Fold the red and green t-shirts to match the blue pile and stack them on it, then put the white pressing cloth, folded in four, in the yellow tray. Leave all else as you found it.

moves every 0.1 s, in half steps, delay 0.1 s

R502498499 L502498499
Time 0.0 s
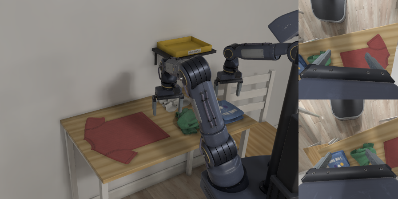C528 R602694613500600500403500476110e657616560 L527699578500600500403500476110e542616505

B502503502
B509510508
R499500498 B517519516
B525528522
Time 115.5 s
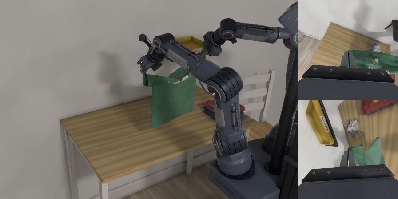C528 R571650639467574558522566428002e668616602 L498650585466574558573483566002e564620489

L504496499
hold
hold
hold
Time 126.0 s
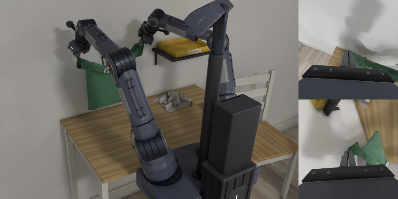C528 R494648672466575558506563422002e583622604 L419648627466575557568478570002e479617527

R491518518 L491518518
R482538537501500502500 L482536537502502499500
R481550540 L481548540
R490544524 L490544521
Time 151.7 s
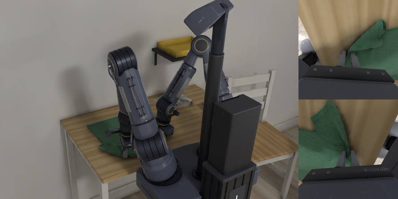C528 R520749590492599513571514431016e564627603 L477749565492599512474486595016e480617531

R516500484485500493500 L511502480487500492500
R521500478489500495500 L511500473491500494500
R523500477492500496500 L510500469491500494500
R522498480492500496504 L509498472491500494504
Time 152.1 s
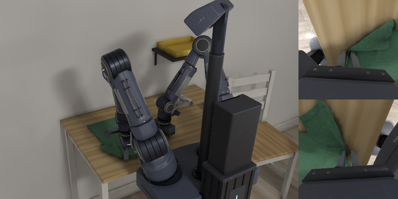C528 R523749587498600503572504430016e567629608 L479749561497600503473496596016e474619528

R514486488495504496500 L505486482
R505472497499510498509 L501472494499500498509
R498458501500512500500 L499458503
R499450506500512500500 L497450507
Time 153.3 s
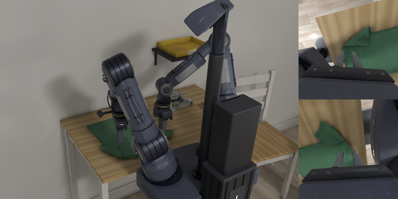C528 R522727588500600500535500406028e582621602 L472727567500600500477500597025e477616509

R484466509500530500500 L455466548501504502500
R482468510500530500500 L452468553498504501500
R480470509500530500500 L448470558498504501500
R480472509500530500503 L446472559500504500500
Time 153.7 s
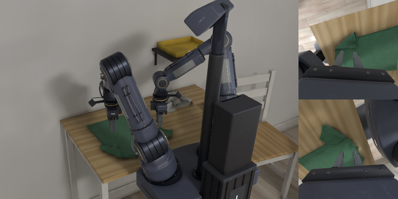C528 R518721590500600500516500401028e584620600 L463720576500600500480500598029e475616514

R486480507500522500500 L461480542
L486492515
L500496500501500502500
L503498498
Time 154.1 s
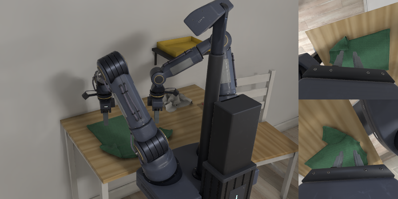C528 R515717591500600500501500400031e583619599 L455717585500600500482500598029e472618520

R502498499
hold
hold
R490500500500508500500 L490500514500486500500
R478500500500516500500 L479500526500472500500
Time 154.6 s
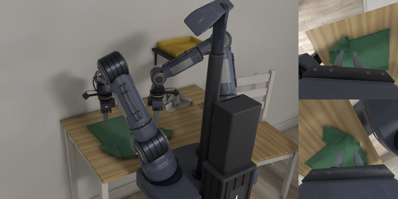C528 R515717591500600500500500400031e583619599 L455717585500600500480500598029e472618520

R473502499500518500500 L474502533501466497500
R473502499500518500500 L476502532501466497500
R473504499501518502500 L476502532500466500500
R474504498501518502500 L477502530500466500500
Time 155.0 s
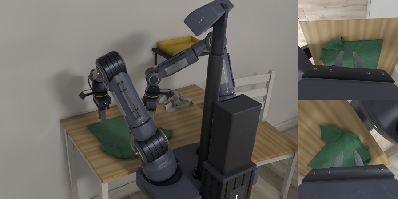C528 R509717592500600500487500401031e578620599 L449717592501600500457501590029e470620526

R474504498500518500500 L479504529502466499500
R473506499500518500500 L479506529502468499500
R473508497500518500500 L479506529500468500500
R473508497500518500500 L479506529500466500500
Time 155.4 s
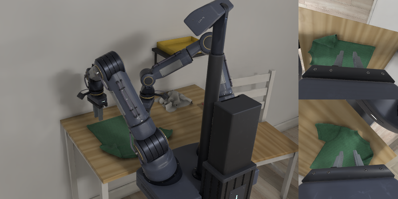C528 R503719591500600500474500404031e572622599 L444719599502600500436501577029e468623533

R473508497500518500500 L482508527502466499500
R473508497501518502500 L482508527501466497500
R473508497501518502500 L482508527499468498500
R473508497500518500500 L484510526500468500500
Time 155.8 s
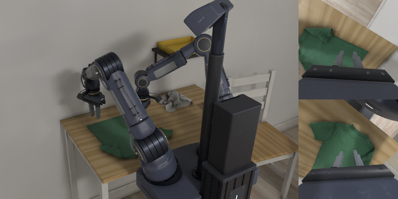C528 R497721591500600500461500408031e565624598 L439721605503600501419502558029e466626540

R472510495500518500500 L484510526502466499500
R474510494501518502500 L484508526502466499500
R474510494501518502500e474514501 L485510525500466500500
R474510494500518500500 L488510525500468500500
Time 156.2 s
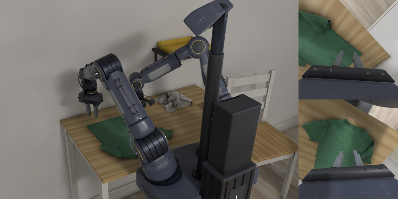C528 R490723590500600501449501414031e559626597 L436723611504600502407503536029e465630546

R474512494500518500500 L488512525502468499500
R474512494500520500500 L489512522502468499500
R473514492500520500500 L488512521502470499500
R474514494501520502500 L490516521502472499500
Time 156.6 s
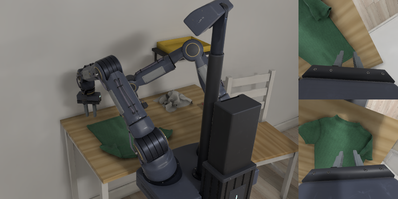C528 R485725589501600500438501421031e553629596 L433726615504600503401504516029e465633551

R473516492501520502500 L489518522502470499500
R473518492500520500500 L490518521502470499500
R473520492500520500500 L489520520502470499500
R474520491500520500500 L489522520502470499500
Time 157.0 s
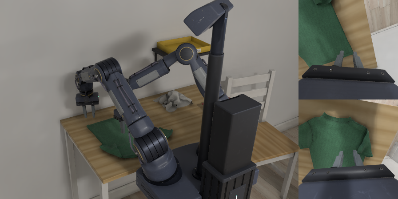C528 R478730587501600500426501433031e546632594 L430730621505600505401505491029e464637556

R474522491500520500500 L492524520500470500500
R473522492501518502500 L494524519500472500500
R472524491501518502500 L494524519502472499500
R473526489502520499500 L493526517502470499500
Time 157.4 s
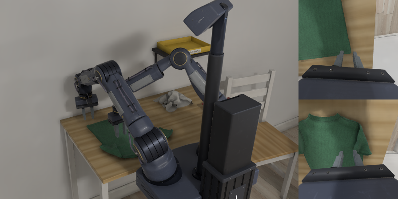C528 R471735585501600501417501444031e540637591 L428736625504600506405506469029e463642561

R473526489502520499500 L493526517502470499500
R476522490500518500500 L494524516502472499500
R487512495501512502500 L498516508500482500500
R496502498
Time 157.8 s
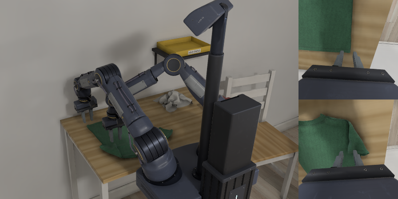C528 R466740583502600501410502456031e533642588 L426742629504600508414507450029e463647565

L502496499501500502500
L502496499
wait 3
R503498501 L503498501
hold
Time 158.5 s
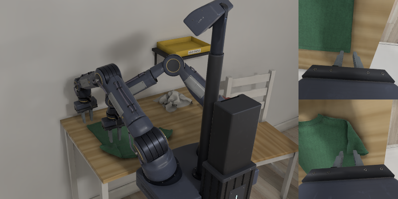C528 R465740583502600502410502457031e532642587 L426742629503600508414507449029e463647566

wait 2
R500510500499500498500 L504508499
R500522500 L506518501
R500528500501500497500 L503524501
R497526499 L503522501
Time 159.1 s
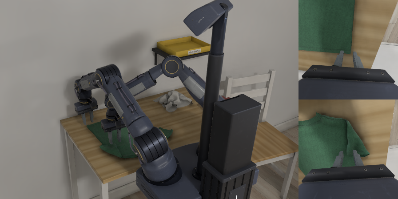C528 R465744584503600501410503457031e531644587 L426745629503600508414507449029e463648567

R497526499501500497500 L503524501500502500500
R497524499 L503522501
R500516500 L502512499
hold
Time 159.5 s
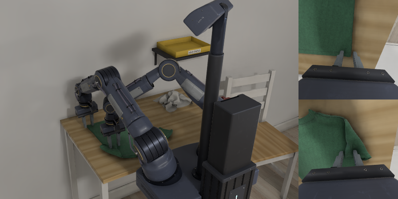C528 R464749584505600501410505457031e528648587 L426750629504600508414507450029e462651568

hold
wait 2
R502500499 L503500501
R502502499 L503502501
R502504499 L503504501
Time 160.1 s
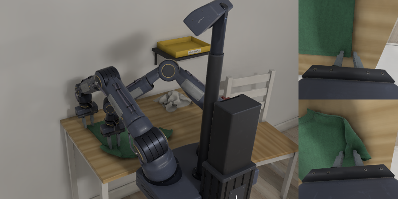C528 R464750584504600501410505457031e528649587 L426750629504600508414507450029e462651568

R503504501502500499497 L502504499
L502504499
R503502501500500500500
R503502501500500500496 L503502501
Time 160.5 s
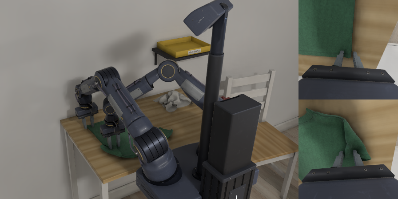C528 R464750584505600502410505457031e527649587 L426751629504600508414507450029e461652569

R504502499500500500509 L503504501
R504502499
hold
hold
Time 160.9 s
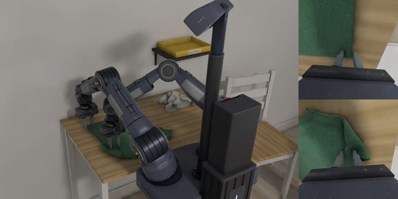C528 R464750584504600502410505457030e527649587 L426751629503600508414507450029e461652569

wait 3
R502502499501500497495 L503502501503500498496
R502502499502500496490 L506502501503500498492
R502502499502500496500 L506504501502500496500
R501502497502500496490 L507504503502500496488
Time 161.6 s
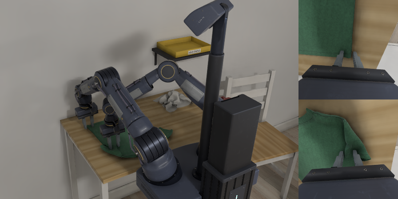C528 R464750584506600502410506457030e527650586 L426751629504600509414508450029e461652568

R499502498502500496500 L511504505504500495500
R501502497502500496493 L515502507504500495494
R499502496502500496500 L513504505504500495500
R498502497502500496493 L512504504504500495494
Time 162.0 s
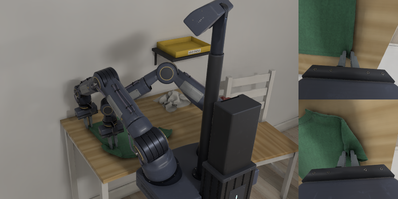C528 R463750583508600504410509457013e525651585 L427751630506599510414510450012e460652568

R497502495501500497494 L515504507504500495494
R497500495502500499495 L511504505502500496495
R497502495500500500500 L509504503
hold
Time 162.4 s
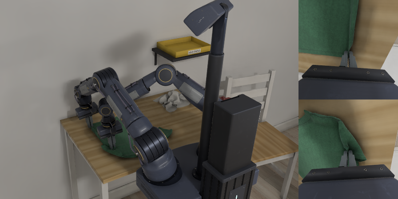C528 R462750582510599505410511457004e524652584 L428751631509599512415514450004e460653567

hold
hold
hold
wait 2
R503490498499502503500 L507496500499502503500
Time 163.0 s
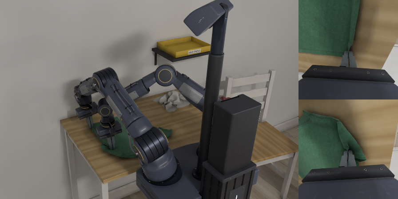C528 R461750582510599504410511457003e524653583 L428751631510599512415514450002e459653567

R504478495497504507500 L510490500496502505500
R505470494497504509500 L510486500496500508500
R507468493495506511500 L508482502496500508500
R507466493494508512500 L507482503496500508500
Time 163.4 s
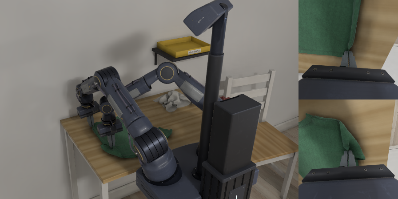C528 R462747581506600503409507459003e527649584 L430750631507599510414511450002e462651568

R510466493495508513500 L507484503496500508500
R513464494496508515500 L509484503495500511500
R514464493496510515500 L509484503495500511500
R515462494493510515500 L511484505495498511500
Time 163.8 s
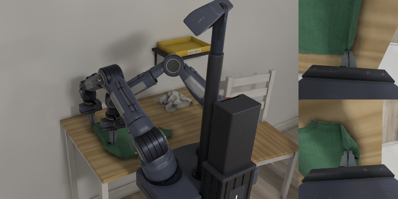C528 R463740580496600499407496464003e533641586 L431747632501600507413504450002e466649569

R518466495493510515500 L511486505494498509500
R523464498496512515500 L515486507492500510500
R527466501496516515500 L517486507492500513500
R531468503496518515500 L517486507492500513500e522500511
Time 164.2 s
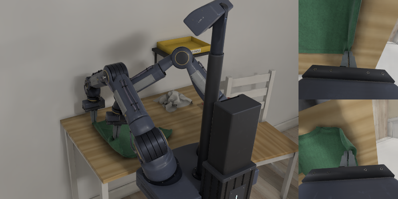C528 R467732579485599496405484472003e542633587 L433744633494600502414496449002e471648572

R536470507496518515500 L520486508492500513500e518500509
R537474508499516516500 L518488509494498512500
R537482511497516514500 L518490509495498513500
R535494512497516509500 L517496507494500512500
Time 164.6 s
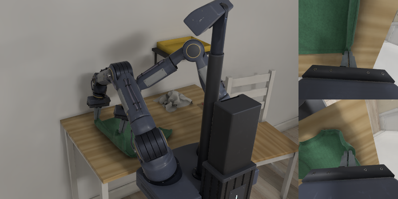C528 R474726581473596496405473485003e554625587 L437741635485599497415485449002e476647574

R535504515499518506500 L517498507494500512500
R533512516501518502500 L515502507494500512500
R533518516501516502500 L515502507495500511500
R532524514499516503500 L513506505494500509500
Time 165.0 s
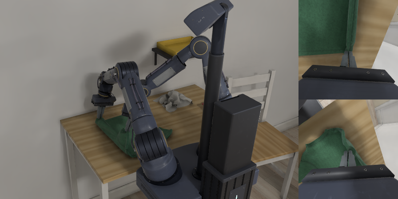C528 R481726584468595499405468497003e560621586 L440741637476597492417475450002e482648578

R533526516499516503500 L515506507492500510500
R531528517501516502500 L513506505494498512500
R530530516501518502500 L513508505495498511500
R529532514502518503500 L512510504495500511500
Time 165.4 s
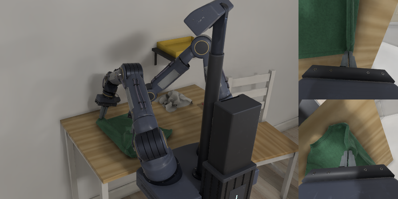C528 R487732588467594503406467508003e561620584 L442742639469594488419467451002e487651581

R529532514501516504500 L511510505495500511500
R529534514501514504500 L511512505495500511500
R527538515501516502500 L511514505494500509500
R526544513501516502500 L511516505494500509500
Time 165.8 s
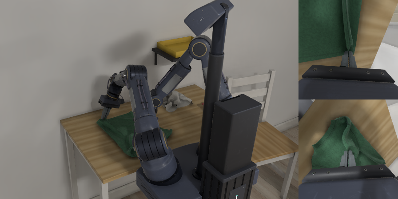C528 R493739591465593507409464519003e559620581 L445745640463591484422460452002e491655584

R524540510501514504500 L509516503494498509500
R517526507501510502500 L506512501497500507500
hold
hold
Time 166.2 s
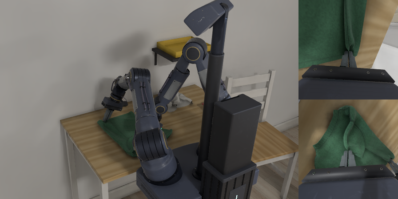C528 R498747594464593511411463528003e553623578 L446749641457588480425453454002e495659587

hold
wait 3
R499500498
hold
hold
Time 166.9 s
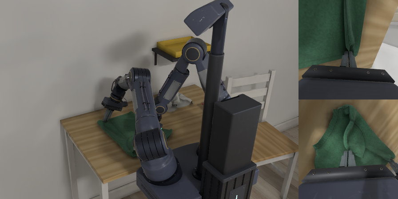C528 R498747594465593511411463528003e552623577 L446749641457588481425454454002e495659587

R502498499 L501498497
hold
R502498499500500500510 L499498498501500497510
R501498497498500497505 L499496498503500493506
R501498497497500492510 L499496498504500492510
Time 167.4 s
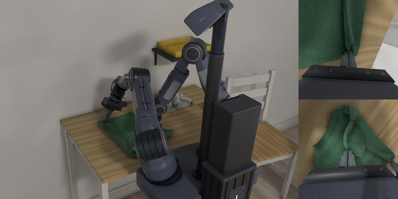C528 R498747594465593511411463528003e552623577 L446748641459589481424455453002e494659587

R502498499497500492500 L502496499506500491500
R503498498497500492508 L502496499506498488507
R503498498497500492500 L503494501506498488500
R505500497496500488500 L503496501508500487500
